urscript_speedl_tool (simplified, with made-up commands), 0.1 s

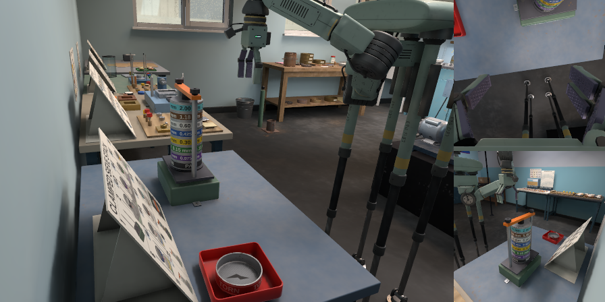R 76 140 955, -1 100 -1, -22 1 98, 110. Base. Camera 525, 2 37 93, 100 -5 0

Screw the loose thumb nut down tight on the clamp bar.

speedl(in_tool([-0.008, 0.005, 0.001, 0.00, 0.00, 0.00]), a=5)
rq_move(21)
set_base([0.000, 0.000, 0.00])
